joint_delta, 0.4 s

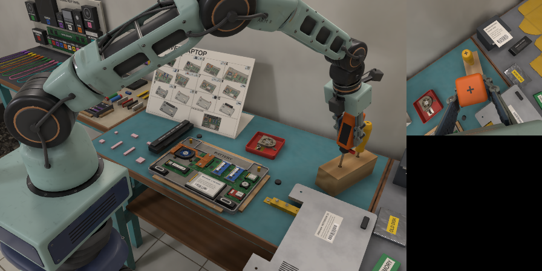R joints 55 56 22 67 -20 38 -5, 583 -479 186, 33 -18 -93, -46 -89 1, 41. Torso joints 444. Base. Camera -277 -503 709, 72 41 -56, 49 -87 -2

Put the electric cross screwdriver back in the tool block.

R495524490504496472502490 B500500500
